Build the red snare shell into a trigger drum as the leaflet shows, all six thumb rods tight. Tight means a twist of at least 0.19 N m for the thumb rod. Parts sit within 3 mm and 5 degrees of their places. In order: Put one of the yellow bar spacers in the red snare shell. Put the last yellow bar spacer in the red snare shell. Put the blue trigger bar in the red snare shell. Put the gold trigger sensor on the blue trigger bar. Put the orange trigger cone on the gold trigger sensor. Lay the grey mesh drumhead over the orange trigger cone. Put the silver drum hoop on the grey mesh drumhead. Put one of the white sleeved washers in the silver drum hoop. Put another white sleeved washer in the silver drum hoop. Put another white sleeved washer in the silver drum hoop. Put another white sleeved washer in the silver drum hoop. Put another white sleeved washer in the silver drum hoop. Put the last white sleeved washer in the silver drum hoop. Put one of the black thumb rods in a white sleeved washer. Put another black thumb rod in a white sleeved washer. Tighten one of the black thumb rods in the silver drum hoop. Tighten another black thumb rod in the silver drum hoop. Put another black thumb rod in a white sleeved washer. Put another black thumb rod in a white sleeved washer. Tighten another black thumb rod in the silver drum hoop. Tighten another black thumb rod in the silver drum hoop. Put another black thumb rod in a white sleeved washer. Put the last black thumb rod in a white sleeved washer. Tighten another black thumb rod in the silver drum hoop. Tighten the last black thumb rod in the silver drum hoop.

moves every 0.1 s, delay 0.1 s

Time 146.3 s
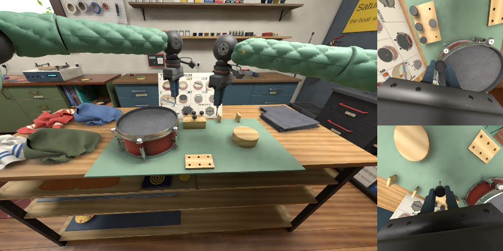C533 R531559385500600500433500426024e642520328 L482555405500600500461500408025e376496335 E501532

R450492474500488500500 L449497492500482500500e468505480
R450492473500487501500 L447498492500480500500e467507479
R450492474500488501500 L447499492500480500500e468508478
R452493475500489500500 L448499492499481500500e470509479
R455493476500489500500 L449498492499481501500e472509479
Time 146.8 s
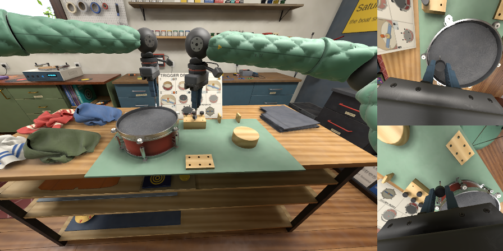C533 R505556372500600501451500413024e626514337 L456554402501600500494501400024e357497322 E501532

R461494478500490500500 L449498493500481501500e473509478
R471498482500492501500 L450500493500481501500e474511478
R481501488500495501500 L454500493500483500500e477511480
R491504494 L463502494500486500500
R498505497500499500500 L473503495500489501500
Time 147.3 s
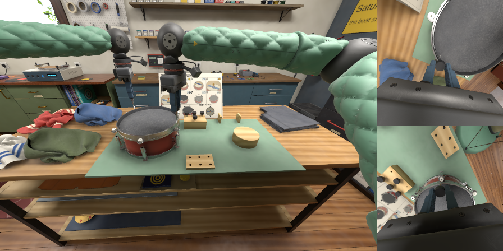C533 R487555363500600501465501406024e612511344 L430554399501600500527500404024e342502308 E501532

R502505499 L483504497500493501500
R502502499 L492503498500496500500
R501500499 L497502499
L499501499
hold
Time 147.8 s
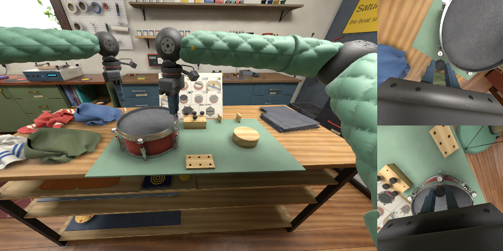C533 R486557362500600500466500406024e611512345 L421557398501600500539500408024e336505303 E501532

hold
hold
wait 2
R503499499 L503498498
L504498498
hold
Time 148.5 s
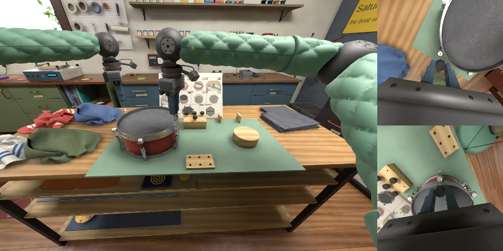C533 R487557363500600501466500406024e611512345 L421557398501600500539500408024e336505303 E501532

hold
hold
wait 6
R502500499 L501499499
R502502498 L501501500
R502503498 L502503500
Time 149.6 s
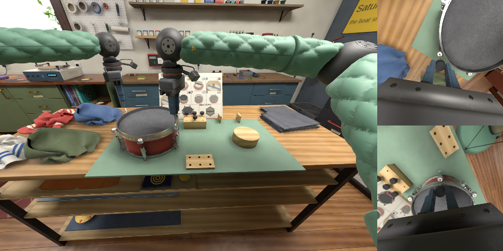C533 R487557363500600501466500406024e611512345 L421557398501600500539500408024e337505303 E501532

R501504498 L502504500
R501504499 L501503499
R501504499 L501503499
R501504499 L501504498
R501504498 L501504498
